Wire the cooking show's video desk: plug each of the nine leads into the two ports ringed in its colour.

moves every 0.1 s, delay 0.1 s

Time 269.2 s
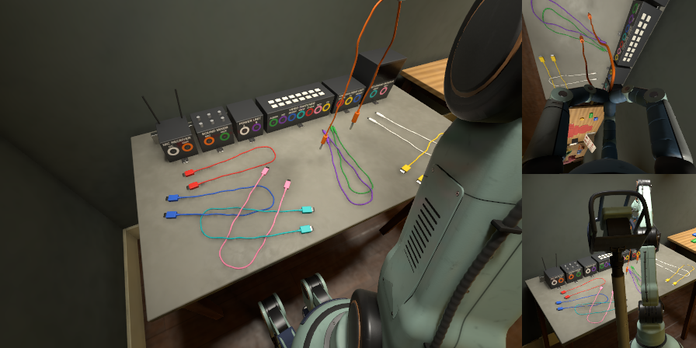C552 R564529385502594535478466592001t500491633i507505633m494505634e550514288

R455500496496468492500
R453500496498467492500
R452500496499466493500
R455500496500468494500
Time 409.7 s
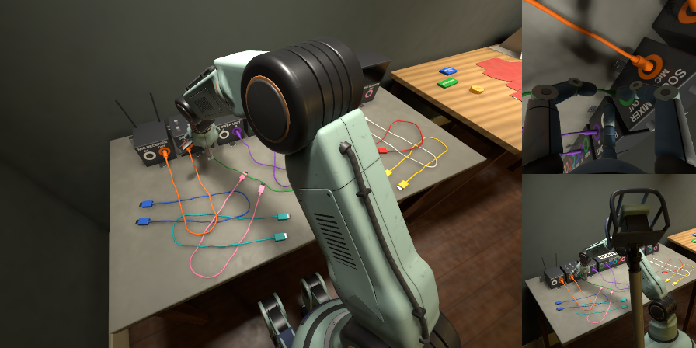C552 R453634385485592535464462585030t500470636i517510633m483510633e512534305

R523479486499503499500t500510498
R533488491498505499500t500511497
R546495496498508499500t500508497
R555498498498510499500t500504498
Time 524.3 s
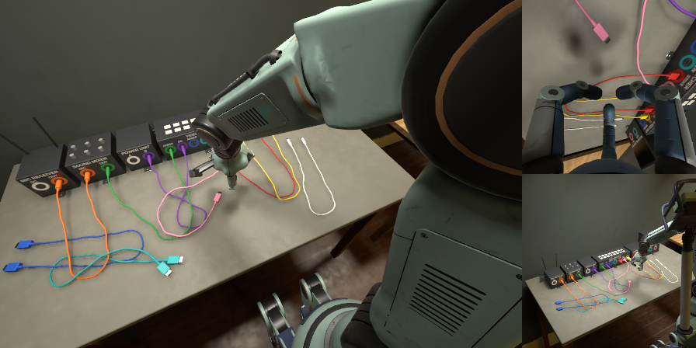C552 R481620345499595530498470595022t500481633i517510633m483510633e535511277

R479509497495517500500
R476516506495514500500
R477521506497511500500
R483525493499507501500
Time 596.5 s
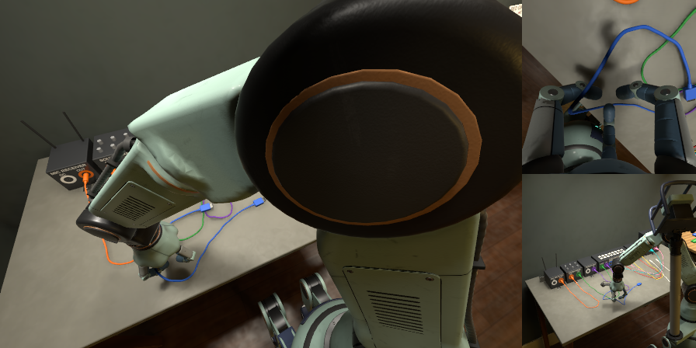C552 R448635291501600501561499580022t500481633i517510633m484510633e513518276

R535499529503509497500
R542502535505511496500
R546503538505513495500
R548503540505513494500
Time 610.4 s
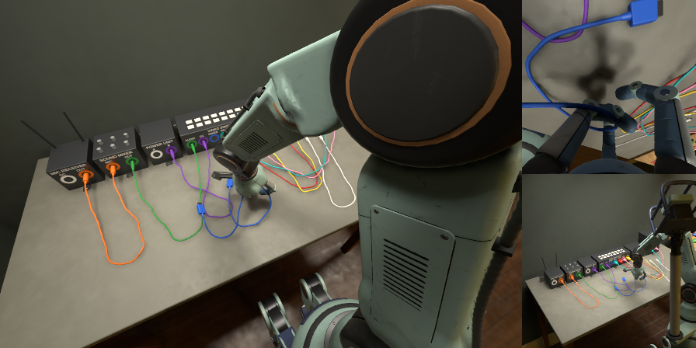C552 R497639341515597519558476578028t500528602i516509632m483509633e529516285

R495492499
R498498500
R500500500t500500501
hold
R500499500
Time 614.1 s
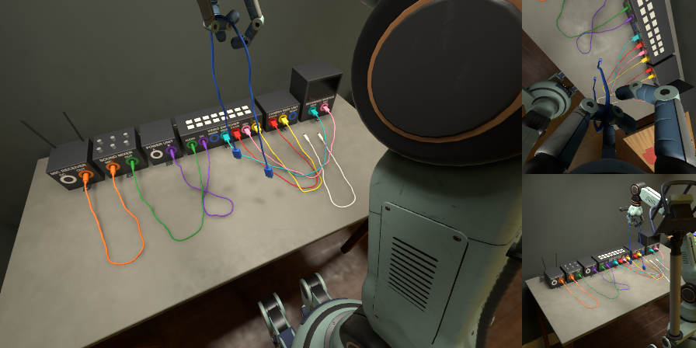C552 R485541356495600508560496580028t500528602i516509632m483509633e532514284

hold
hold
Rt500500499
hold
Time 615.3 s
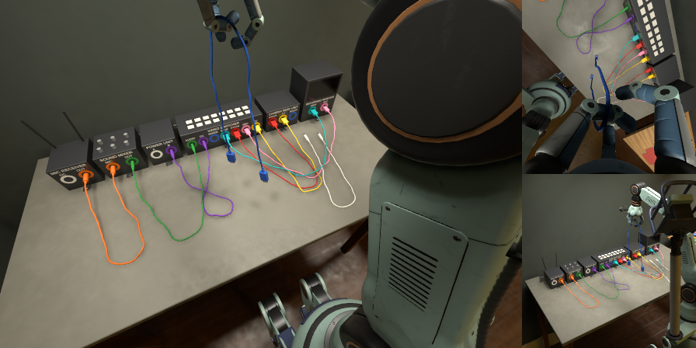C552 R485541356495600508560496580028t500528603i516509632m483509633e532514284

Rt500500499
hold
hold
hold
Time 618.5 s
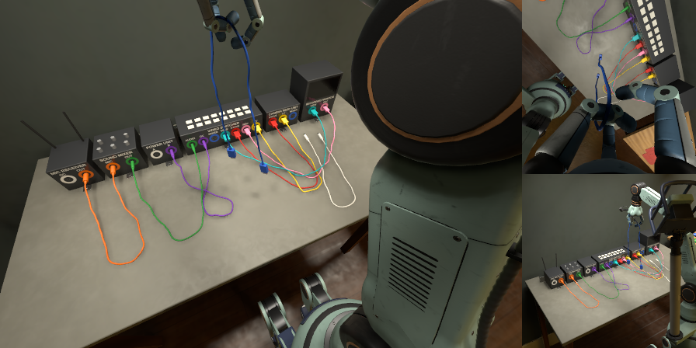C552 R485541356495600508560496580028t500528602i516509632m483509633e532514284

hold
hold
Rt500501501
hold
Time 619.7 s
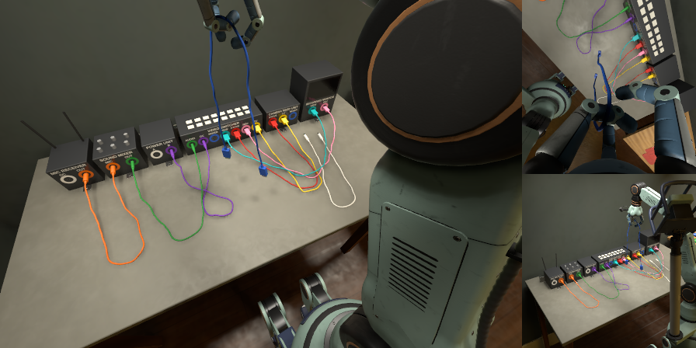C552 R485541356495600508560496580028t500529602i516509632m483509633e532514284

hold
hold
hold
hold
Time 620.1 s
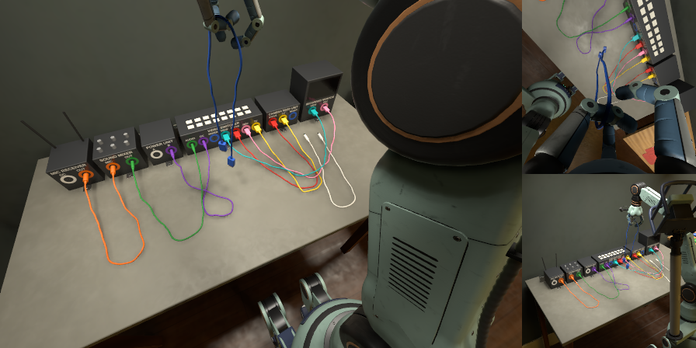C552 R485541356495600508560496580028t500529602i516509632m483509633e532514284

hold
hold
Rt500500499
hold
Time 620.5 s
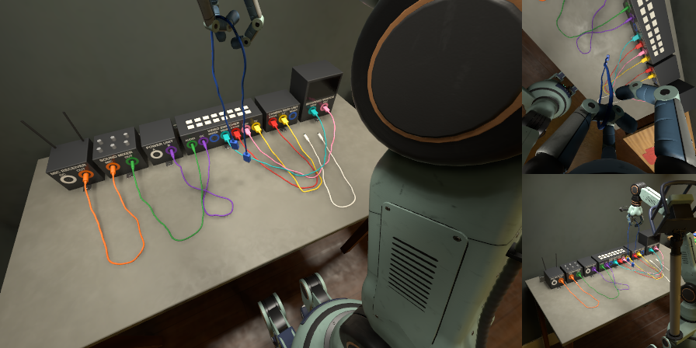C552 R485541356495600508560496580028t500529602i516509632m483509633e532514284

hold
Rt500500501
hold
hold
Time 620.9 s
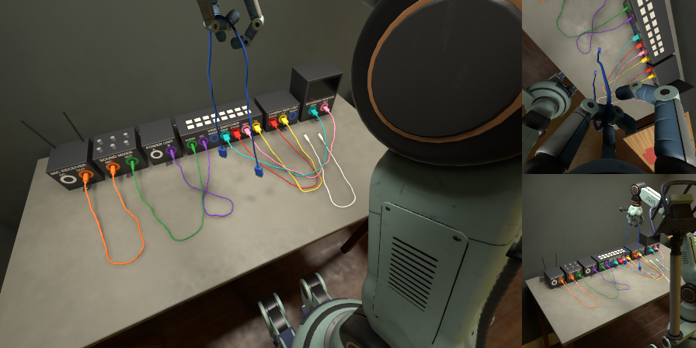C552 R485541356495600508560496580028t500529602i516509632m483509633e532514284

hold
hold
hold
hold
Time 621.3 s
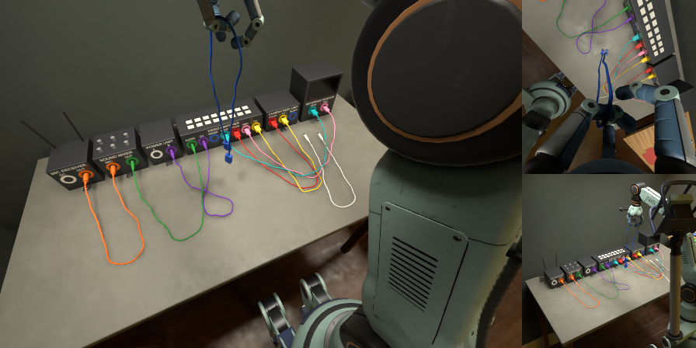C552 R485541356495600508560496580028t500528603i516509632m483509633e532514284

Rt500500499
hold
hold
hold
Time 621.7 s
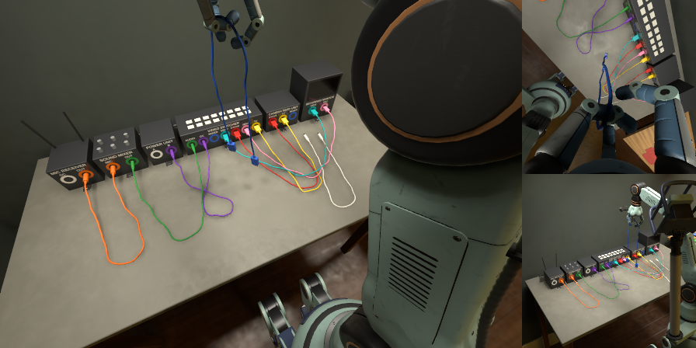C552 R485541356495600508560496580028t500528602i516509632m483509633e532514284

Rt500500501
hold
hold
hold
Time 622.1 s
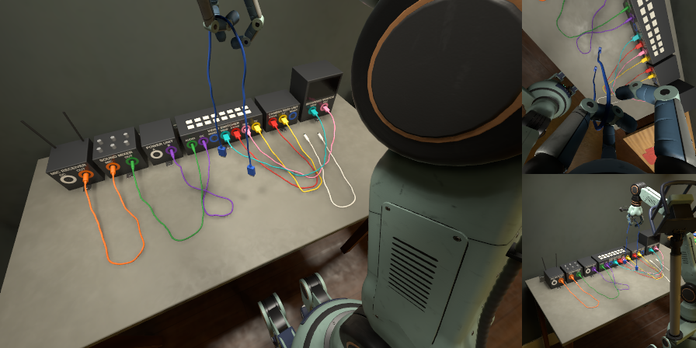C552 R485541356495600508560496580028t500528603i516509632m483509633e532514284

hold
Rt500500499
Rt500500498
Rt500500499
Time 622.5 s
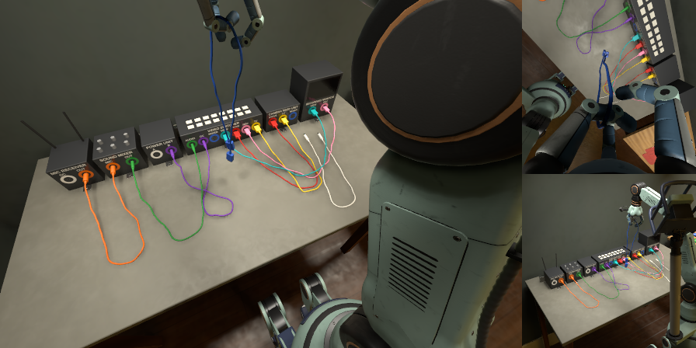C552 R485541356495600508560496580028t500528603i516509632m483509633e532514284

hold
hold
hold
hold
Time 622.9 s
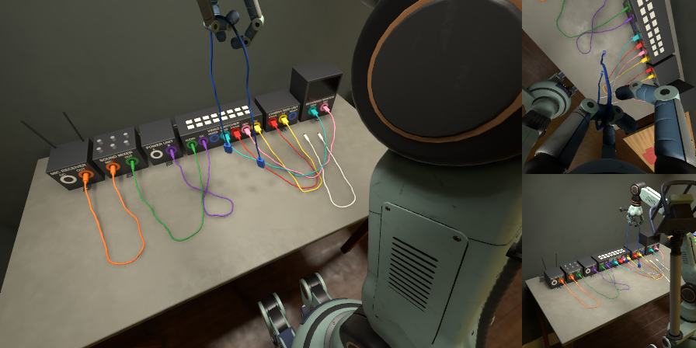C552 R485541356495600508560496580028t500528602i516509632m483509633e532514284

hold
hold
hold
hold
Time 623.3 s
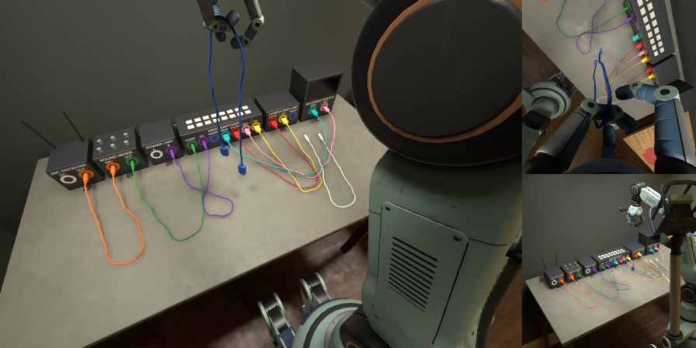C552 R485541356495600508560496580028t500528602i516509632m483509633e532514284

Rt500500499
hold
hold
Rt500500501
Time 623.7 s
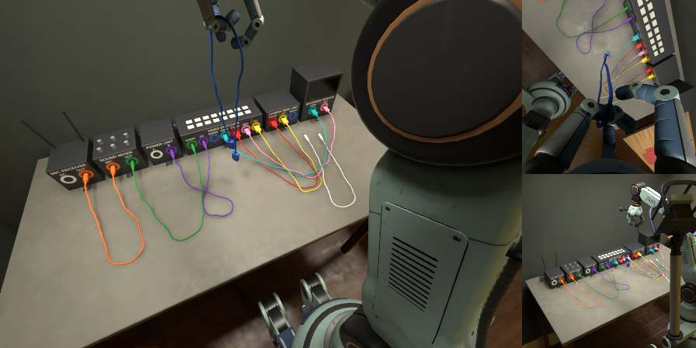C552 R485541356495600508560496580028t500528601i516509632m483509633e532514284

hold
hold
hold
hold
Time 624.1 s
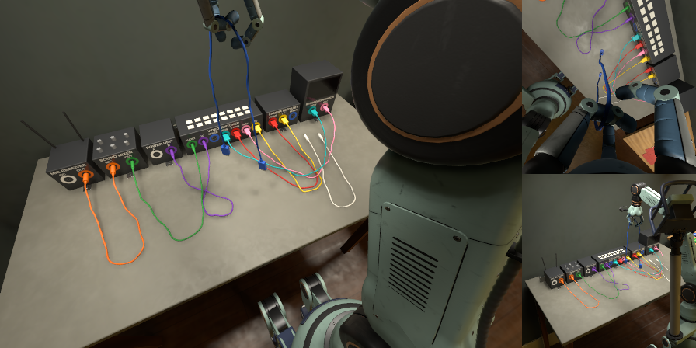C552 R485541356495600508560496580028t500528602i516509632m483509633e532514284

hold
hold
Rt500500499
R501502502
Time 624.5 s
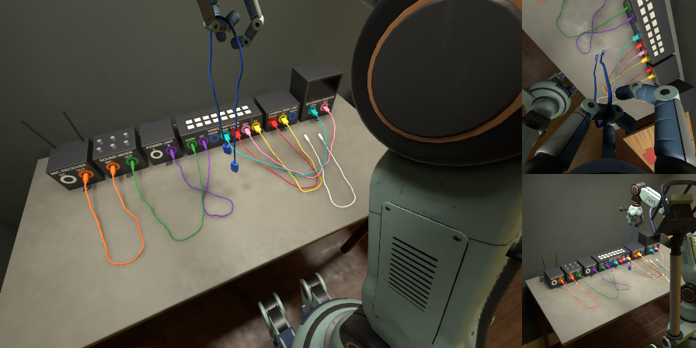C552 R485541356495600508560496580028t500528603i516509632m483509633e532514284

R503506505
R506511508
R507514511500499500500t500500501
R508518513499499499500
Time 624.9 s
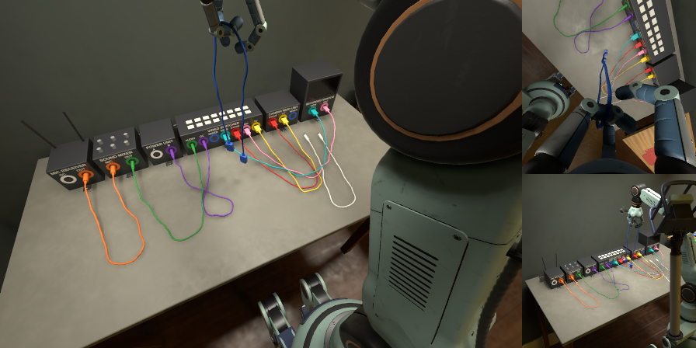C552 R486545359495600508560496580028t500528602i516509632m483509633e532514284

R508521513498500498500
R508524512496500498500
R506527511495500497500
R505528509496500497500t500500499
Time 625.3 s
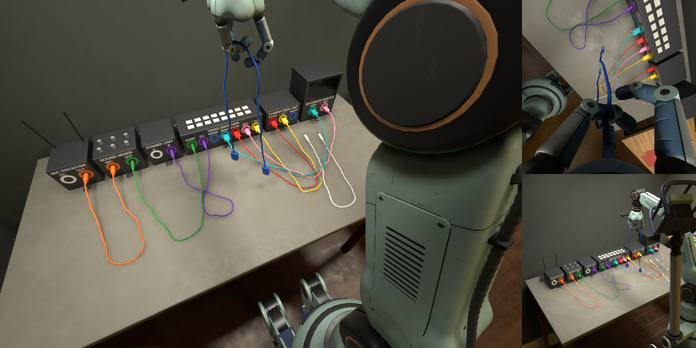C552 R490555364498600503560499580028t500528603i516509632m483509633e532516287

R502528505497500498500t500500498
R498526497t500500499
R493525491
R488524484500499500500
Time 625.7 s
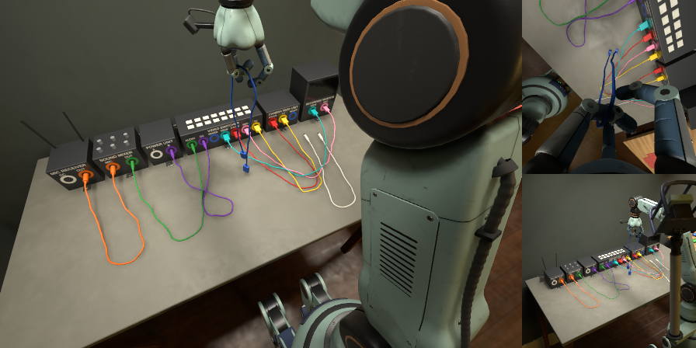C552 R490567364500600499560500580028t500528602i516509632m483509633e531517289

R484524479t500500501
R481524474
R478525471
R476526468
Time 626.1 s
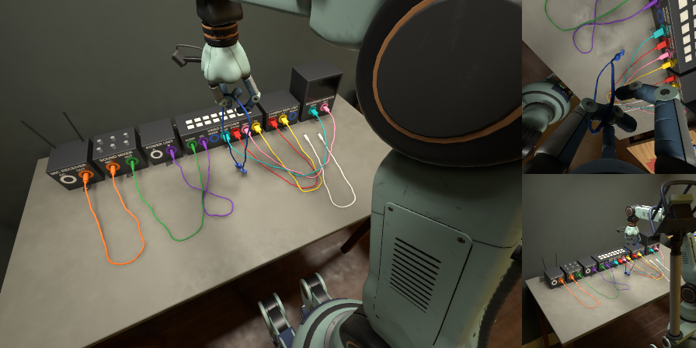C552 R483578354501600500559500581028t500528603i516509632m483509633e532514284

R474529465
R473531463t500500499
R473532463
R473535464t500500499
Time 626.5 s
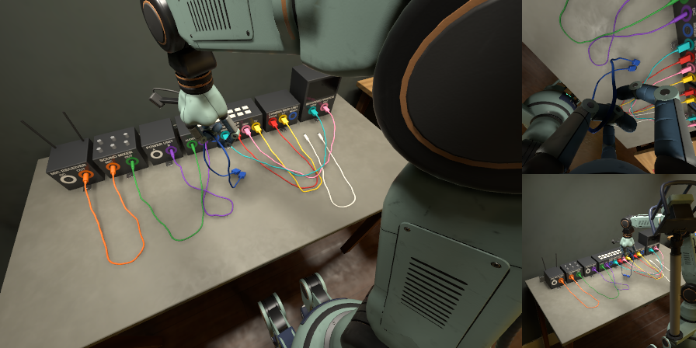C552 R471591339501600500559500581028t500528602i516509632m483509633e532512279

R473538464
R474540466
R476540468t500500501
R478540470
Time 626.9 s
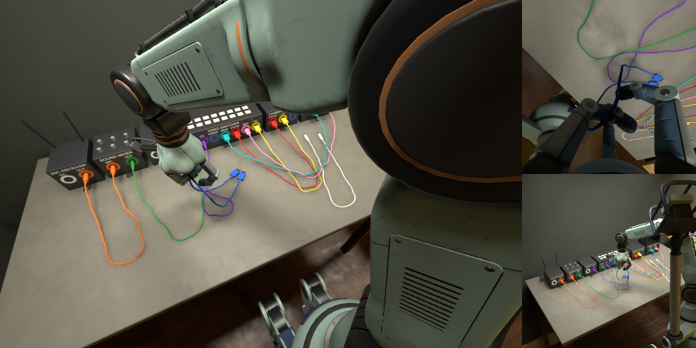C552 R459610322501600500559499581028t500528602i516509632m483509633e526514279

R479539471
R481537473
R482536475
R484532480t500500499
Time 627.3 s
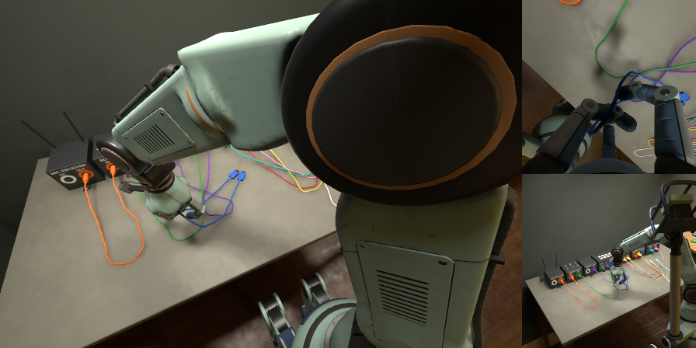C552 R451625311501600500559499581028t500528603i517509633m483509633e520516280

R487527483
R490522487
R492519489
R493517490
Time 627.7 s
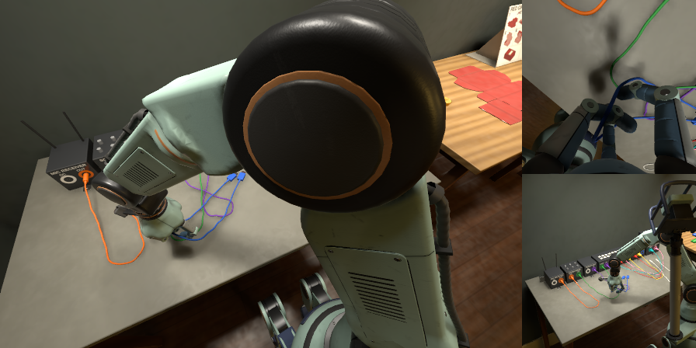C552 R446636304501600500559500581028t500528602i517509632m483509633e512520281

R494515492
R497508496
R499503498
R500500499
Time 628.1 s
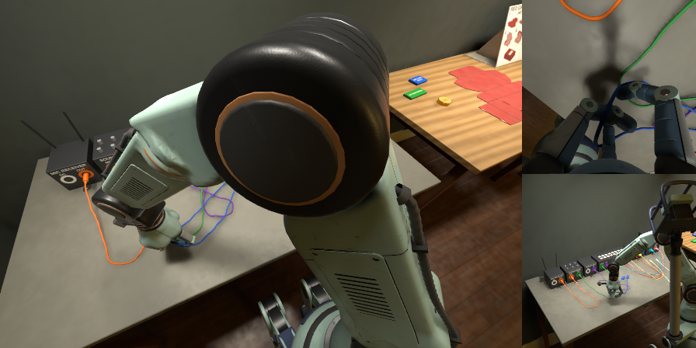C552 R444641301501600500559500581028t500528602i516509632m483509633e508523281

hold
hold
Rt500491517
Rt500480530
Rt500482525
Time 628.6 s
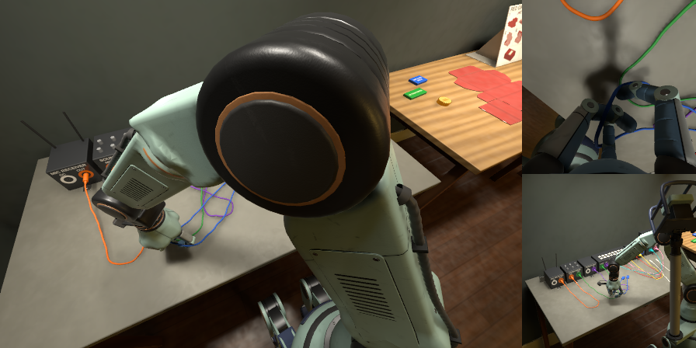C552 R444641301501600500559500581027t500527605i517509632m483509633e507522281

Rt500482515
Rt500474517
Rt500462522
Rt500460519
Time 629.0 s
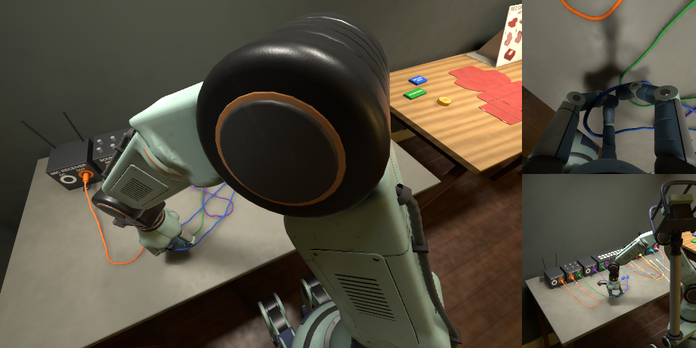C552 R444641301501600500559500581011t500503633i517509632m483509633e507522281

Rt500457510
Rt500461502
Rt500466497
Rt500471494
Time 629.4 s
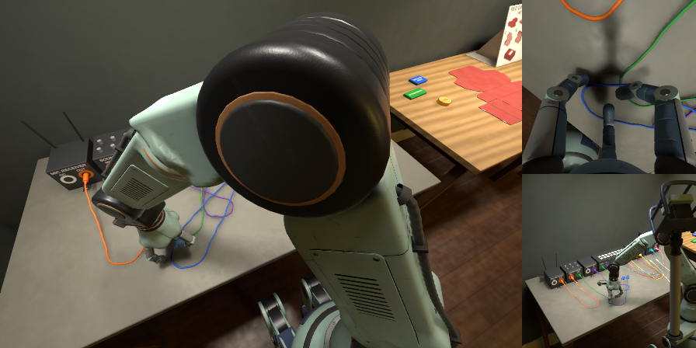C552 R444641301501600500559500581042t500451653i517509632m483509633e507522281

hold
R500499501t500495496
R501492501t500510498
R502484503
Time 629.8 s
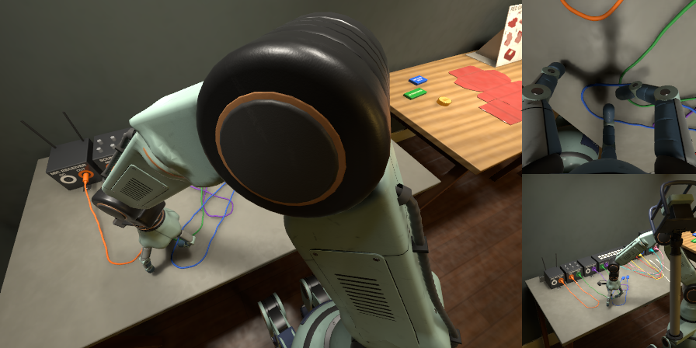C552 R444641301501600500559500581060t500424647i517509632m483509633e508522281

R507481512502500499500t500509500
R514482523503500497500t500506500
R522485536505500496500t500506500
R528487547507500495500
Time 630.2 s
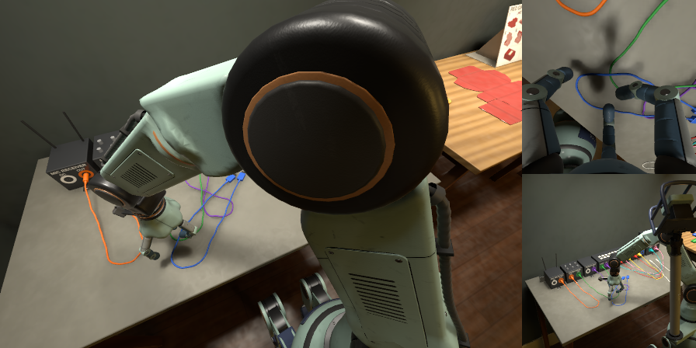C552 R447634306502600502559497581052t500436647i517509632m483509633e512520281

R532488553508500494500t500502500
R533489555508499494500t500499500
R533492555507499494500t500498500
R531498551507500495500t500498500
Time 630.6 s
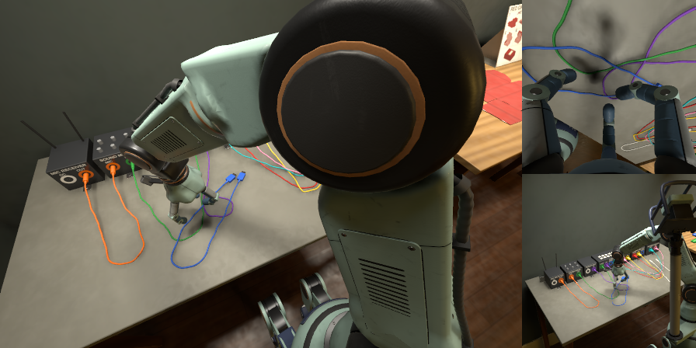C552 R460629329510599512558485580049t500440646i517509632m483509633e518519284

R527511545505500497500t500491501i497498498m504498498
R523521539503500498500t500505503i487493492m513493491
R517521529t500498500i500501500m500501500
R510514517i503502502m497502502
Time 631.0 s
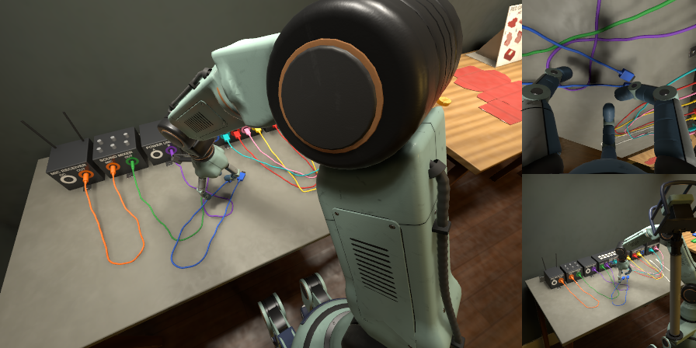C552 R473632349514597518557477579048t500434648i513508631m487507631e518521290

R505507507t500496498
hold
R500501500
Rt500498501i500499500m500500499
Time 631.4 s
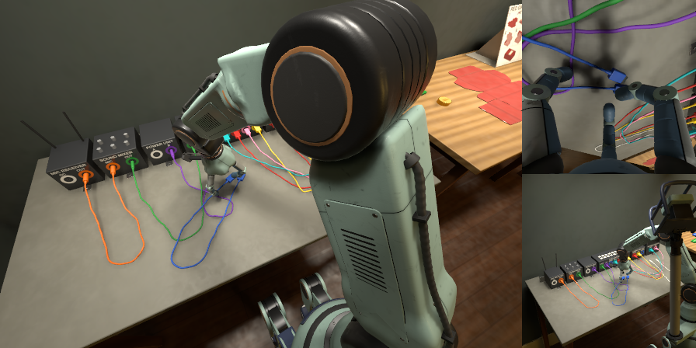C552 R476636353515597519557476579052t500435647i516509632m484509632e518523293

Rt500506504i488493492m512493492
Rt500524503i478487481m522487481
Rt500509501i477487478m523486478
Rt500510499
